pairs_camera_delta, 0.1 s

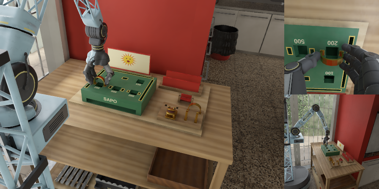R -231 -81 1273, -5 83 55, -94 -22 25, 62, tips 0 -43 176, 30 35 178, 0 43 179, -30 35 178. Camera 777, 4 -83 -56

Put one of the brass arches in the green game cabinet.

position x=+0 y=-2 z=-1 grip=+1 thumb thumb_x=+0 thumb_y=-1 thumb_z=+0 index index_x=+0 index_y=+0 index_z=+0 middle middle_x=+0 middle_y=+1 middle_z=+0 ring ring_x=+0 ring_y=+0 ring_z=+0
